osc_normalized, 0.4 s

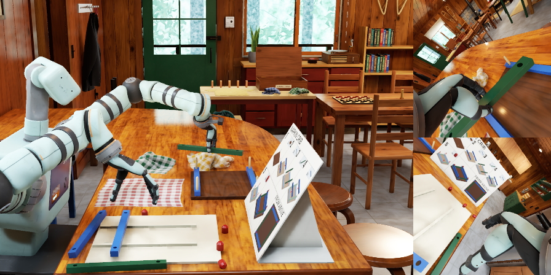R 384 -266 1180, -1 -2 -100, 100 -1 -1, 81, tips 13 -10 103, 18 89 104, 3 90 105. L 551 380 1126, 0 -1 -100, -26 -96 1, 15, tips 12 -25 104, 18 -53 105, 3 -53 105. Base. Camera 591 -1436 1626, -3 97 -24, 100 3 0

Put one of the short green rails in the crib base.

[0.000, 0.000, 0.000, 0.000, 0.000, 0.000, -1.00, 0.000, 0.000, 0.000, 0.000, 0.000, 0.000, 0.000, 0.000, 0.000, 0.199, 0.320, -0.021, 0.015, 0.000, 0.377, 1.00, 0.000, 0.000, 0.000, 0.000, 0.000, 0.000, 0.000, 0.000, 0.000, 0.000, 0.000, 0.000]
